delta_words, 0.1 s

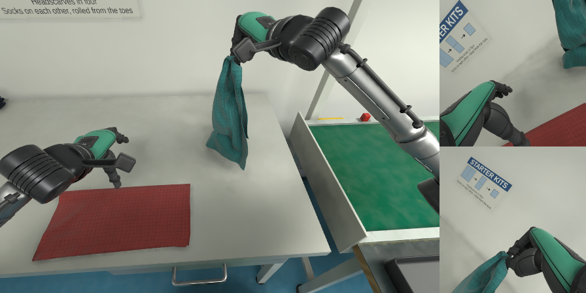R 42 195 476, -26 80 55, -33 -60 73, 0, tips 15 36 124, 21 50 126, 1 49 126, -13 47 121, -28 49 109. L -240 382 307, -2 96 26, 11 26 -96, 96, tips 15 13 123, 21 -106 124, 4 -106 125, -12 -107 122, -28 -104 103. Base. Head -6 41. Camera 1319, 1 73 68, 100 -1 0

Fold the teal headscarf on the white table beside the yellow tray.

R left 13 up 45 near 4 tipaway 5 ccw 1 tipleft 2t505533484i497480491m504489494l500500500 L right 0t500499500i500500500m500500500r500500500l500499500 B500500500 E500501
